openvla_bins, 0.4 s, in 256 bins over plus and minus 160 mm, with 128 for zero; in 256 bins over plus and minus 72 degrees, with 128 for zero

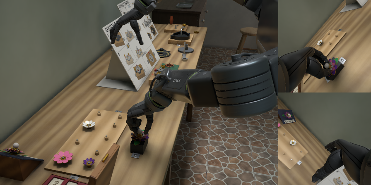R -42 -175 1043, 0 89 45, -99 -7 13, 81, tips 13 -10 103, 18 89 104, 3 90 105, -11 90 102, -24 88 86. L 6 113 922, 1 90 44, 89 19 -42, 18, tips 12 -24 104, 20 -55 105, 5 -54 106, -8 -33 54, -18 -34 48. Base. Camera 582, 1 -89 -45

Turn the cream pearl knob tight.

128 128 128 128 128 128 255 128 128 128 128 128 128 128 128 128 128 128 128 128 128 128 128 127 133 130 72 99 56 128 128 128 128 128 128 128 128 128 128 128 128 127 128 129 128 128 128
